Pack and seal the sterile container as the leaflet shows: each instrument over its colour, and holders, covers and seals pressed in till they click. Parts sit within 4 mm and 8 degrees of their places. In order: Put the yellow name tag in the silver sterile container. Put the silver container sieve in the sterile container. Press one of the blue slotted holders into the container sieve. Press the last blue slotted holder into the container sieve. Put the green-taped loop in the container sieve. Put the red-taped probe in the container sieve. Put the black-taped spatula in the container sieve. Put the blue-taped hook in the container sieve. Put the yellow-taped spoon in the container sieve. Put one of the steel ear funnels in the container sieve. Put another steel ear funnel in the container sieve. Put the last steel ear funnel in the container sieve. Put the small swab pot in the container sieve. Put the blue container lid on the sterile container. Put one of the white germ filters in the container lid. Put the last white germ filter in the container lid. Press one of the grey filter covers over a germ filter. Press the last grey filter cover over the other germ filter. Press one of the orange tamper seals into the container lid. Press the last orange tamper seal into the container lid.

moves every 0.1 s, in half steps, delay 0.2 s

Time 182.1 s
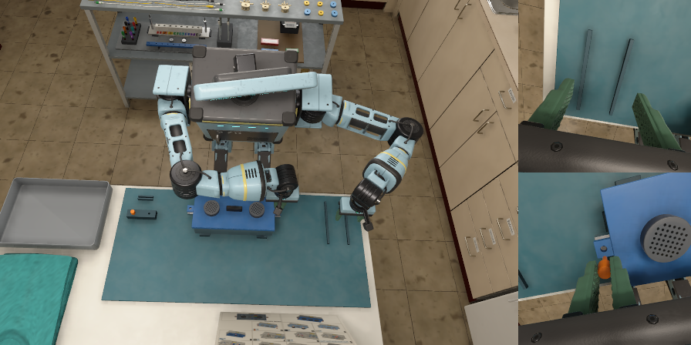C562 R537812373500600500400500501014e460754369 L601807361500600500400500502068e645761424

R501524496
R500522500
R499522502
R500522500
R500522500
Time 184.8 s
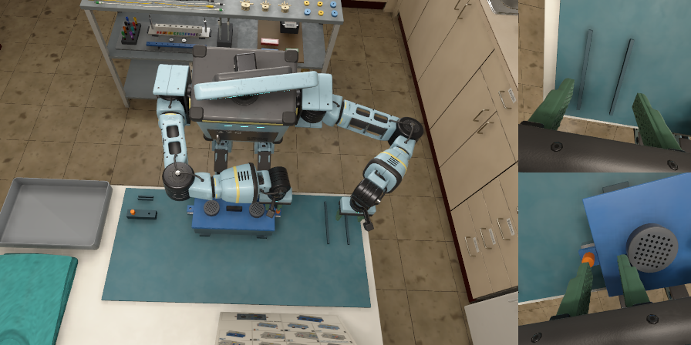C562 R529814372500600500400500501030e452755368 L601807361500600500400500502068e645760424

R392498501e393496507
R390500500
R391500498
R391502498
R390504500
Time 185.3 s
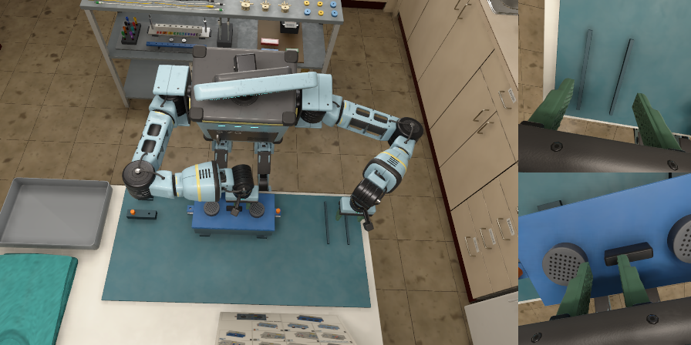C562 R500812372501600499400501501030e423754368 L601806361500600500400500502068e645761424

R392506501e397498547
R393506499
R393506499
R393512499
R395516499499500502500
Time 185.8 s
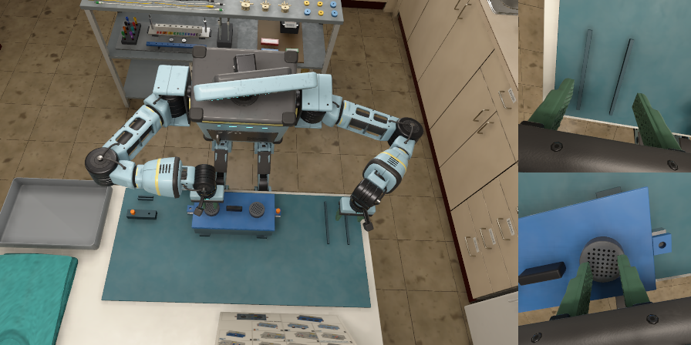C562 R473813373501600500400501501030e393754380 L601807361500600500400500502068e645761424

R395518499e420504584
R392518501e431502589
R395518499e439506591
R395520499e449506590
R393522499
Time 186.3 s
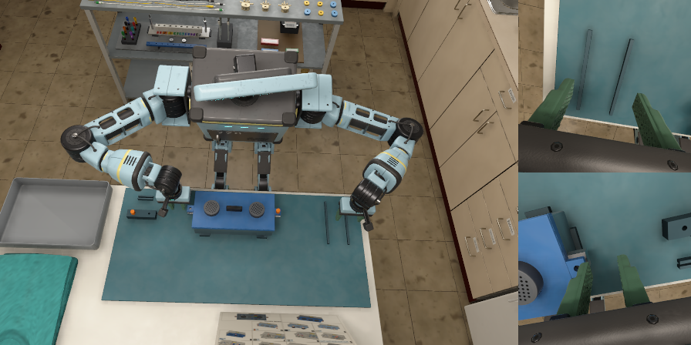C562 R441817373501600500400501501030e370757403 L601807361500600500400500502068e645761424

R393520499499500502500
R393518499
R397518500
R413516500
R432512499
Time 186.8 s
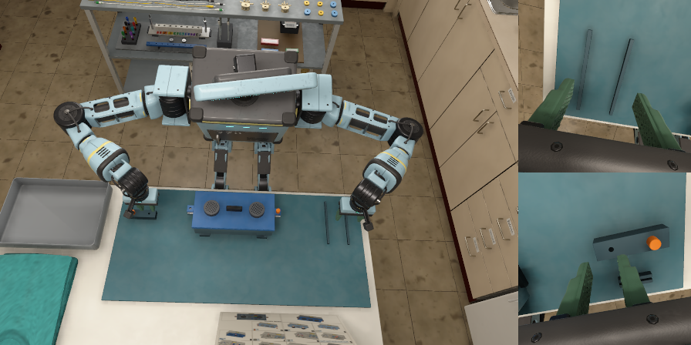C562 R412823373500600500400500501030e359758428 L601807361500600500400500502068e645761424

R461508498
R488502499
hold
hold
R503524503
